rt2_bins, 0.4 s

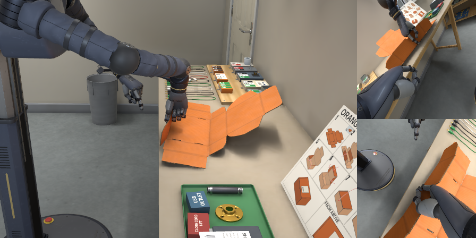R 509 -42 895, -10 -55 -83, 2 83 -55, 0, tips 33 78 95, 29 110 121, 6 40 64, -10 38 59, -22 38 54. L 339 232 865, 9 -7 -99, -81 58 -11, 0, tips 32 -78 95, 29 -110 121, 6 -40 64, -10 -37 59, -22 -37 55. Base. Camera 524 -1392 1505, 1 92 -40, 100 0 3

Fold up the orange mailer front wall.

0 146 121 120 127 117 131 255 128 128 128 128 128 128 128 128 128 128 128 128 128 128 128 128 128 128 128 128 128 255 128 128 128 128 128 128 128 128 128 128 128 128 128 128 128 128 128 128
